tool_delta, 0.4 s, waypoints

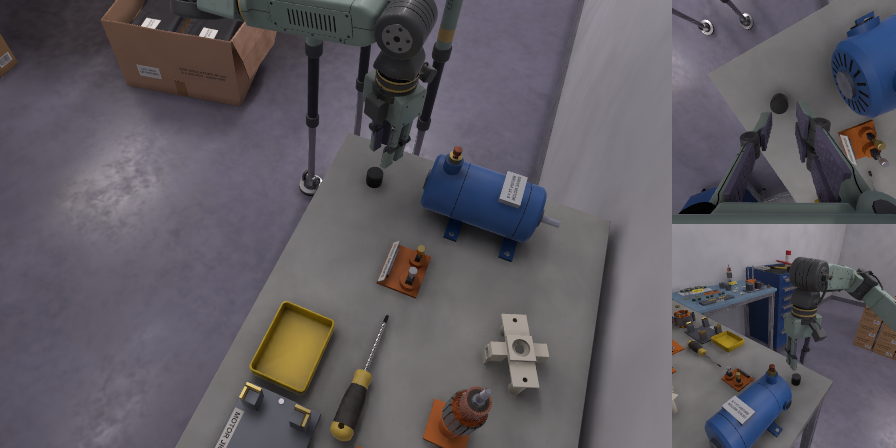R 108 665 583, 0 100 0, 66 0 -75, 28. Camera 768, 3 84 54, 100 -4 0

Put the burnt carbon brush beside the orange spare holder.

R526554423500500577500
